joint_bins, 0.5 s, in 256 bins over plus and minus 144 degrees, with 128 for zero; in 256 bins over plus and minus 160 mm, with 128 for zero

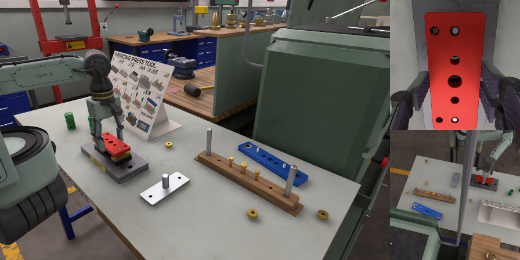R joints -105 104 73 125 -111 -95 -113, 512 233 78, 0 0 -100, -100 0 0, 58. Torso joints 611. Base. Camera 198 -429 485, 65 60 -47, 68 -73 2

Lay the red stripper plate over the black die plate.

128 127 129 129 129 129 128 102 128 128 128 128
